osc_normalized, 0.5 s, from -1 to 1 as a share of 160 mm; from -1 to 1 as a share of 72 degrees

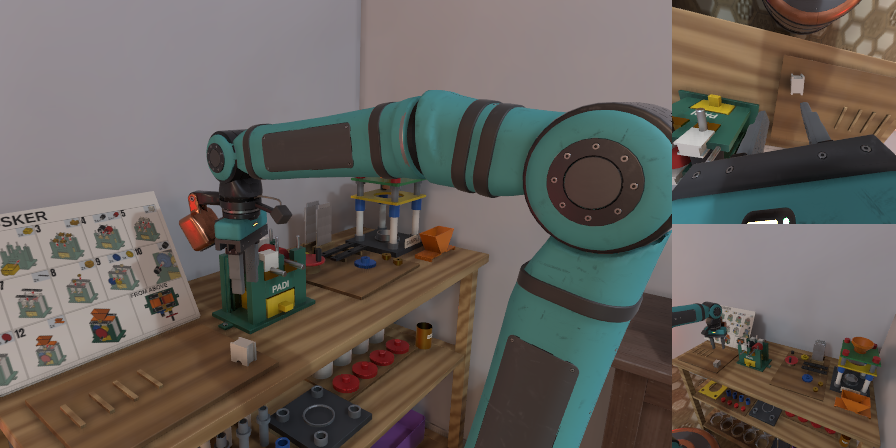R 499 0 152, 0 -1 -100, -47 88 -1, 45. Base. Camera -149 453 464, 66 -70 -26, -73 -69 0

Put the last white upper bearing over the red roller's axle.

[-0.079, 0.106, -0.351, 0.005, -0.001, -0.158, 0.18, 0.000, 0.000, 0.000]
